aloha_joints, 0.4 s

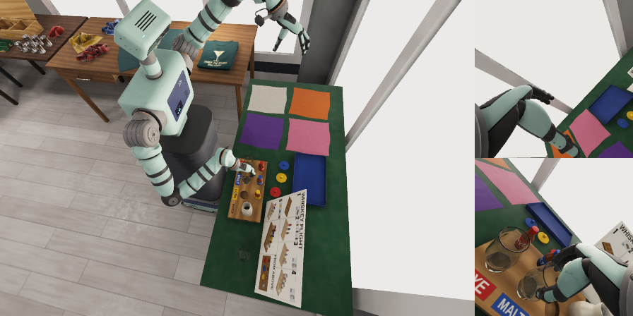R joints 13 31 -39 118 32 -94 78, 393 -146 111, 1 1 -100, 100 3 1, 43, tips 12 9 105, 18 64 105, 3 65 105. L joints 127 50 -80 76 130 -107 88, 508 92 660, 0 0 -100, -100 0 0, 81, tips 13 10 103, 18 -89 104, 3 -90 105. Torso joints 359. Base. Camera 515 -602 1129, -16 46 -87, 97 22 -6
[2.220, 0.880, -1.395, 1.318, 2.264, -1.876, 1.529, 1.00, 0.013, 0.010, 0.103, 0.018, -0.089, 0.104, 0.003, -0.090, 0.105, 0.232, 0.541, -0.686, 2.058, 0.556, -1.644, 1.364, 0.53, 0.012, 0.009, 0.105, 0.018, 0.064, 0.105, 0.003, 0.065, 0.105, 0.359, 0.000, 0.000, 0.000]

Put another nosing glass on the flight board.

[2.219, 0.880, -1.395, 1.317, 2.263, -1.876, 1.529, 1.00, 0.013, 0.010, 0.103, 0.018, -0.089, 0.104, 0.003, -0.090, 0.105, 0.230, 0.541, -0.688, 2.055, 0.550, -1.638, 1.363, 0.35, 0.013, 0.027, 0.102, 0.018, 0.054, 0.103, 0.004, 0.059, 0.104, 0.359, 0.000, 0.000, 0.000]
